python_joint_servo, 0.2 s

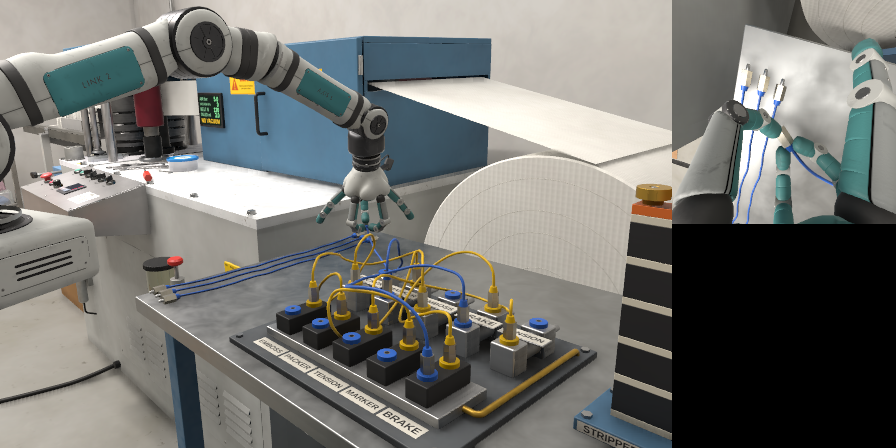R joints 16 64 52 14 54 123, 802 -168 850, 22 14 -97, -81 -53 -26, 20, tips 0 -18 132, 103 -33 137, 11 14 132, -12 14 132, -103 -33 137. Torso joints 654. Base. Camera -289 -756 1189, 82 50 -26, 51 -86 -3
arm.servo_j([0.287, 1.122, 0.909, 0.240, 0.950, 2.154])
arm.gripper.move(0.020)
arm.move_thumb(0.000, -0.018, 0.132)
arm.move_index(0.103, -0.033, 0.137)
arm.move_middle(0.011, 0.014, 0.132)
arm.move_ring(-0.012, 0.014, 0.132)
arm.move_little(-0.103, -0.033, 0.137)
torso.move(0.654)
base.move(0.000, 0.000, 0.000)

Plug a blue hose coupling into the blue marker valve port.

arm.gripper.move(0.006)
arm.move_thumb(0.000, -0.015, 0.130)
arm.move_index(0.097, -0.031, 0.141)
arm.move_middle(0.008, 0.012, 0.130)
arm.move_ring(-0.008, 0.011, 0.130)
arm.move_little(-0.097, -0.031, 0.141)
